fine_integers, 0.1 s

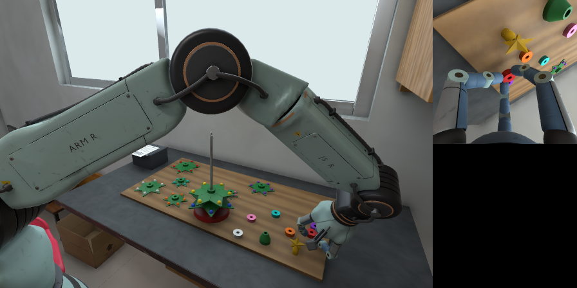R 495 -340 44, 34 38 -86, 57 64 51, 21, tips 0 -12 132, 18 10 147, -20 10 148. Base. Camera -35 -435 482, 73 58 -36, 62 -78 0
49509,-34031,4397,10187,26694,7309,2052,0,-1189,13240,1816,1005,14734,-1955,1040,14785,0,0,0

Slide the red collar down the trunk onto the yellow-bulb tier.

49150,-32272,8189,10022,26797,7394,556,0,-1197,13240,975,934,14458,-1231,795,14530,-23,14,-1
